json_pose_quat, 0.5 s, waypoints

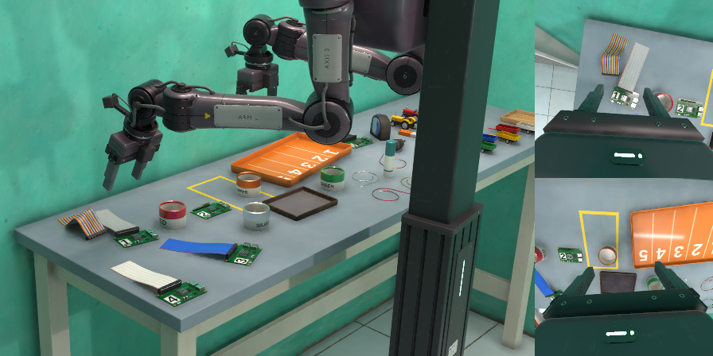R 432 -104 183, 0 0 -100, 0 -100 0, 110. L 475 321 138, 40 -3 -92, -5 -100 0, 72. Base. Camera -743 1597 843, 52 -77 -37, -82 -57 4
{"right": {"position": [0.432, -0.104, 0.183], "rotation": [0.000, 1.000, 0.000, -0.001], "gripper": 0.110}, "left": {"position": [0.475, 0.321, 0.138], "rotation": [0.008, 0.979, -0.026, 0.202], "gripper": 0.072}, "base": [0.000, 0.000, 0.000]}

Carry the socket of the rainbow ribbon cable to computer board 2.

{"right": {"position": [0.431, -0.103, 0.183]}, "left": {"position": [0.522, 0.359, 0.078], "rotation": [0.008, 0.954, -0.030, 0.298]}}
